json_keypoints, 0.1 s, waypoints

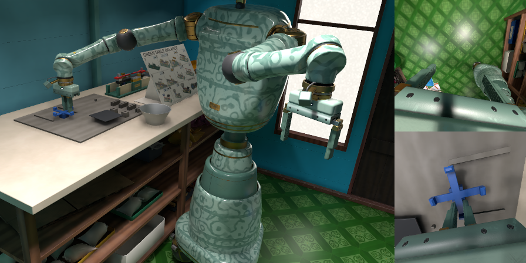R 531 -547 36, -1 0 -100, 38 -92 -1, 15. L 410 554 269, 0 0 -100, 0 -100 0, 110. Base. Camera 1126 918 603, -64 -66 -39, -74 67 7
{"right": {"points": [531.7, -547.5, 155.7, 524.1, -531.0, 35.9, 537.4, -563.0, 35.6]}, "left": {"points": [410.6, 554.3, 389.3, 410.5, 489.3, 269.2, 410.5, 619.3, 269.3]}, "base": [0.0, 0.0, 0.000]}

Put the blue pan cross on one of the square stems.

{"right": {"points": [531.4, -547.9, 169.4, 526.7, -538.3, 49.4, 534.3, -556.8, 49.3]}, "left": {"points": [410.5, 554.8, 389.6, 410.5, 489.8, 269.6, 410.5, 619.8, 269.6]}, "base": [0.2, 0.0, 0.000]}
